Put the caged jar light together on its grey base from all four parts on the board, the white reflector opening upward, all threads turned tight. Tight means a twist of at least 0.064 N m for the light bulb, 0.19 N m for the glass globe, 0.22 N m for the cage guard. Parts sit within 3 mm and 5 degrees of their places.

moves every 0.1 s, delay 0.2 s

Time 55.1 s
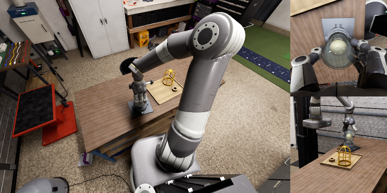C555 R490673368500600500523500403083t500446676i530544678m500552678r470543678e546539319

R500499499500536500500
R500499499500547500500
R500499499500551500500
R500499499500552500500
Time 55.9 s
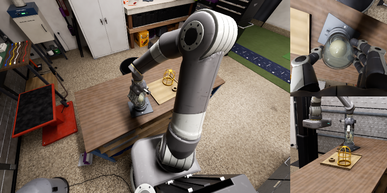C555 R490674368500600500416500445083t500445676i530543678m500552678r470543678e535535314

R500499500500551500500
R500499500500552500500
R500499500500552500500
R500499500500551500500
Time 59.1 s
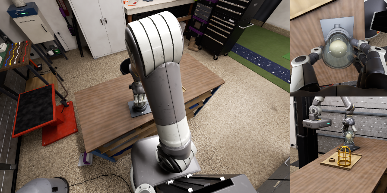C555 R490674368500600500517500401084t500444676i530543678m500552678r470543678e504534302

Rt500496500i500505500m500505500r500505500
Rt500491500i500515500m500508500r500515500
R501500500500498499500t500493500i500513500m500504500
R501500501500489499500t500498500
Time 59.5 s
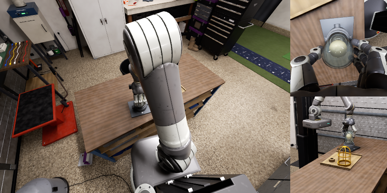C555 R490674368499600500517500401092t500441676i530548678m500556678r470547678e505534301

R500500501500478500500t500502500
R500500500500464501500
R501500500500453500500
R501499500500449500500
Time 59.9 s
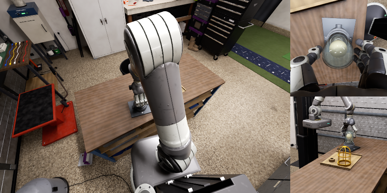C555 R490674368500600500541500409099t500437676i530559678m500560678r470559678e506533302

R500499501500449500500
R500500501500449500500
R500500500500449501500
R499499500500449501500
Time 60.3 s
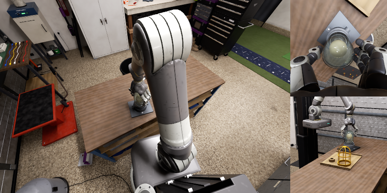C555 R490674369500600500593499464098t500438676i530559678m500560678r470559678e511533304

R500499500500449500500
R500500500500449500500
R500500500500449500500
R500500500500449500500
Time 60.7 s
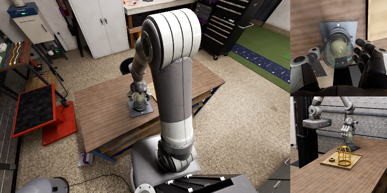C555 R490674369500600500591500541098t500438676i530559678m500560678r470559678e515533306

R500500500500449500500
R500500500500449500500
R500500500500449500500
R500500500500449500500
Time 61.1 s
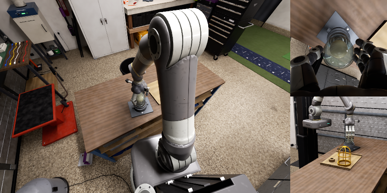C555 R490674369500600500535500594098t500438676i530559678m500560678r470559678e519533307

R500500500499449500500
R501499500499449500500e513501506
R501499500500449500500
R501500499500449500500
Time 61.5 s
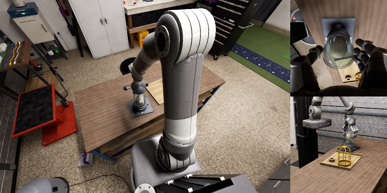C555 R490674369500600500449500586098t500438676i530559678m500560678r470559678e524533309

R499500499500449500500
R499500500500449500500
R501500501500449500500
R501500500500449500500
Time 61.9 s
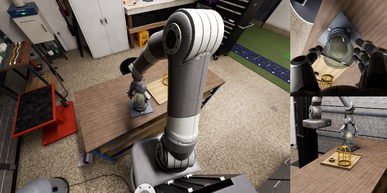C555 R490674368500600500406500533098t500438676i530559678m500560678r470559678e528534311

R500500500500449500500
R500500500500449500500
R500500500500449500500
R500500500500449500500
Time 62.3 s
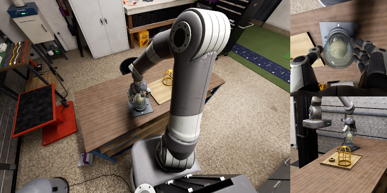C555 R490674368500600500410500456098t500438676i530559678m500560678r470559678e533535313

R500500500500450500500
R500500500500449500500
R500500500500450500500e516506508
R500499501500460500500
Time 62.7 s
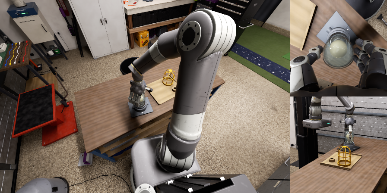C555 R490674368500600500468500405098t500438676i530559678m500560678r470559678e539536316

R500500500500472500500
R500500500500485500500
hold
hold
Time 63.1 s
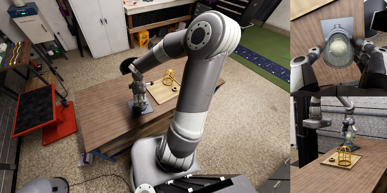C555 R490674368500600500523500403098t500438676i530559678m500560678r470559678e543538318

hold
Rt500506500i500495500m500496500r500495500
hold
Ri500495500m500496500
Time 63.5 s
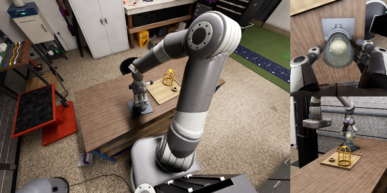C555 R490674369500600500524500403097t500439676i530559678m500559678r470559678e543538318

Ri500495500m500496500r500495500
Ri500495500m500496500r500495500
Rt500502500i500495500m500496500r500495500
Rt500503500i500495500m500495500r500495500
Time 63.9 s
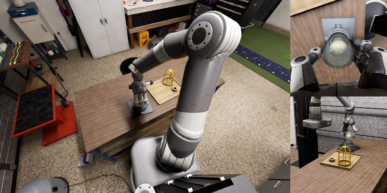C555 R490674369500600500523500403088t500443676i530552678m500554678r470552678e543538318

Rt500504500i500495500m500500499r500495500
Rt500499500i500495500m500501500r500495500
Ri500495500r500495500
Ri500495500r500495500
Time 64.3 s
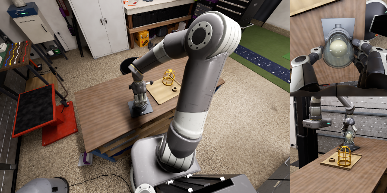C555 R490674369500600500523500403086t500444676i530547678m500554678r470547678e543538318

Ri500495500r500495500
Rt500502500i500499500m500499500r500499500
Rt500508500i500497500m500496500r500497500
Rt500514499i500495499m500494499r500495499
Rt500515499i500493499m500493500r500493499
R500500500500506500500t500515499i500491499m500492500r500491499
R500500500500516500500i500491499r500490499
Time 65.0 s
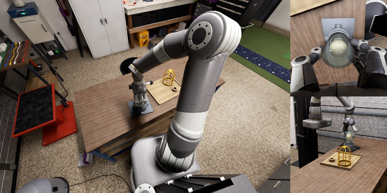C555 R490674369500600500523500403084t500445676i530544678m500553678r470544678e543538318

R500500500500529500500
R500500500500542500500
R500500500500550500500
R500500500500551500500
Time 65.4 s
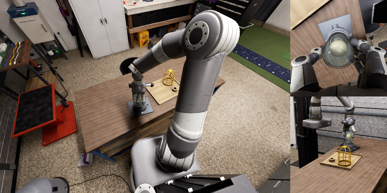C555 R490674369500600500481500402083t500446676i530543678m500552678r470543678e539537316

R500500500500551500500
R500500500500551500500
R500500500500552500500
R500500500500551500500
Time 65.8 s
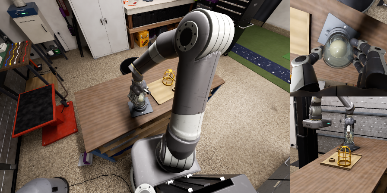C555 R490674369500600500416499445083t500445676i530543678m500552678r470543678e533535314

R500500500500551500500
R500500500500551500500
R501500500500551500500
R501500499500551500500
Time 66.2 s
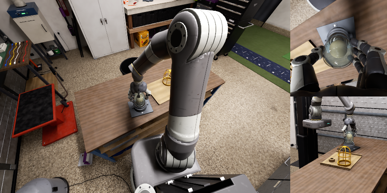C555 R490674369500600500402500521083t500445676i530543678m500552678r470543678e528534311

R500500499500551500500
R500501499500551500500
R500501499500551500500
R500500499500551500500
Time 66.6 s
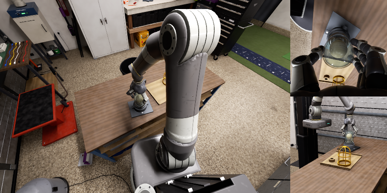C555 R490674369500600500446500584083t500446676i530543678m500552678r470543678e523533309

R500500499500551500500
R500501499500552500500
R500501499500551500500
R500500499500551500500
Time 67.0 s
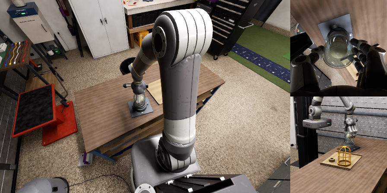C555 R490674369500600500523500597083t500446676i530543678m500552678r470543678e518533307

R500501499500551501500
R500501499500551501500
R500501499500551500500e494501498
R500501499500551500500
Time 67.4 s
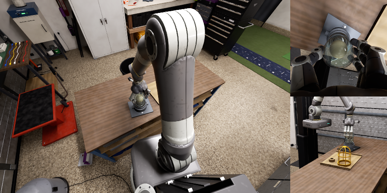C555 R490675369500600500585500552083t500445676i530543678m500552678r470543678e514533306

R500501499500552500500
R500501499500551500500
R499501499500551500500
R499501499500551501500
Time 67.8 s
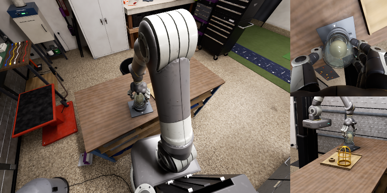C555 R490675369500600500597500476083t500445676i530543678m500552678r470543678e511533304

R500501500500548501500
R500501500500543500500
R500501500500537500500
R500501500500531500500
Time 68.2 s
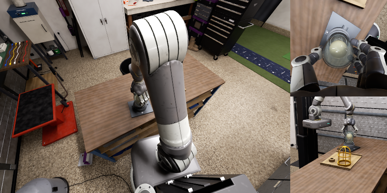C555 R490675369500600500556500417083t500445676i530543678m500552678r470543678e506534303

R500501500500524500500
R500501500500518500500e492501496
R500500500500511500500
hold
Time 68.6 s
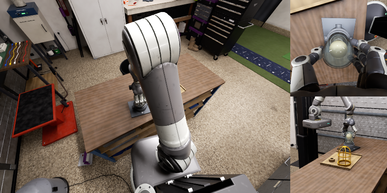C555 R490675369500600500521500402083t500445676i530542678m500552678r470544678e503534302

R499500500501503500500
hold
hold
Rt500508500i500496500m500496500r500496500e495501499
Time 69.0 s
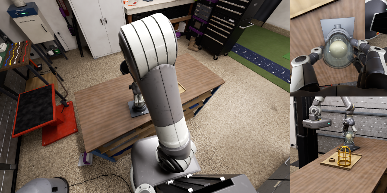C555 R490675369500600500519500402083t500445676i530542678m500552678r470543678e502534301

Rt500501500i500499500m500500501r500501500
R499500500500502500500t500499500i500501500m500502500r500502500e494501498
Rt500497500i500503500m500503500r500503500e494501498
Rt500496500i500504500m500504500r500504500
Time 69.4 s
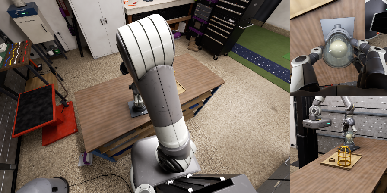C555 R490675369500600500518500402086t500444676i530544678m500553679r470544679e500535301

Rt500492500i500512500m500507500r500512500
Rt500484500i500523500m500515500r500521500
R501500500t500481499i500524499m500518499r500524499
Rt500487499i500517499m500511499r500517499
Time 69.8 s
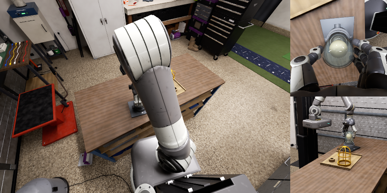C555 R490675368500600500517500401101t500436676i530556679m500561679r470556679e500535300

R500498500500499500500
R500490500500494500500t500498500i500503500
R500480500500488500500t500500501
R501469500500480500500t500501500
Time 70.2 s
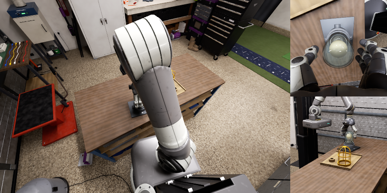C555 R490673368500600500521500402124t500425676i530572678m500572678r470572678e501534299

R503463502500473500500t500501500
R512469513500467500500
R522478524500464500500
R527487529499463500500
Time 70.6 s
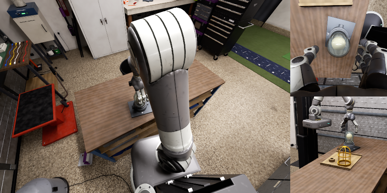C555 R492659371500600501557501418123t500425676i530573678m500572678r470573678e510530295

R527493529499462499500
R527496529500462499500
R526497528500461500500
R527497528500460500500
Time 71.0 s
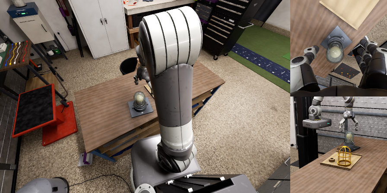C555 R504655384500600500593500463123t500425676i530573678m500572678r470573678e513531302

R527498527500461500500
R526499527500461500500
R525499527500459500500
R526499528501458501500
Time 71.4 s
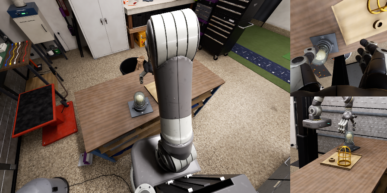C555 R516654396500600499597500523123t500425676i530573678m500572678r470573678e516535311

R527500528501459501500
R527500528500459500500
R526500529500459500500
R527501529501459500500
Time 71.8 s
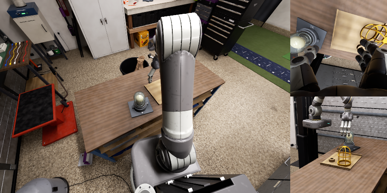C555 R527654408500600499564501577123t500425676i530573678m500572678r470573678e523540321

R529501529501459500500
R529501530501459500500
R530502533501458500500
R531504533500459500500
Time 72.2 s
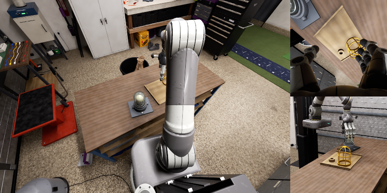C555 R540654421500600500506500600123t500425676i530573678m500572678r470573678e532547331

R531505532500462500500
R528507530501467500500
R524508526501473500500
R519510520501480500500
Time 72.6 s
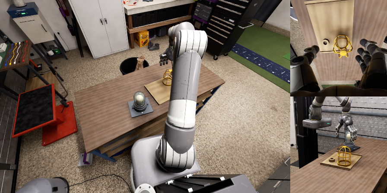C555 R553656436500600499450501586123t500425676i530573678m500572678r470573678e541559342

R513512514501486500500
R506510508501491500500
R503505503501496499500
hold
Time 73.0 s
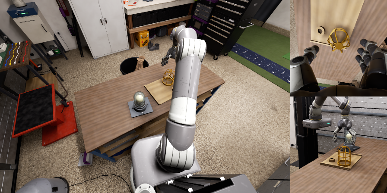C555 R559661442499600499430500572123t500425676i530573678m500572678r470573678e546567348

hold
hold
R500508500
R499517500
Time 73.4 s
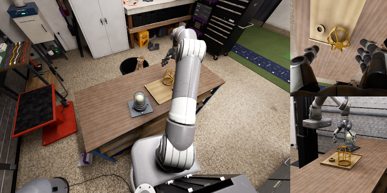C555 R559661442500600500430500571123t500425676i530573678m500572678r470573678e546567348

R499526501
R499530501
R500532501
R500532500
